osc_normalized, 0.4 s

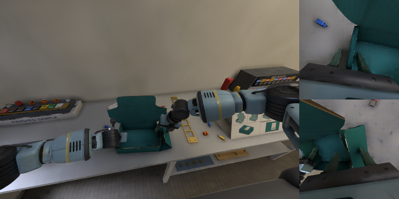R 488 -139 872, 15 30 -94, -10 -94 -32, 62. L 527 121 807, 55 0 -83, -10 -99 -7, 44. Base. Camera 162 -13 1389, 76 -12 -64, -15 -99 0

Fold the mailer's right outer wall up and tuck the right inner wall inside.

[0.066, 0.159, -0.086, -0.252, -0.248, -0.066, -0.02, 0.002, -0.001, 0.001, 0.007, -0.003, -0.005, 0.21, 0.000, 0.000, 0.000]
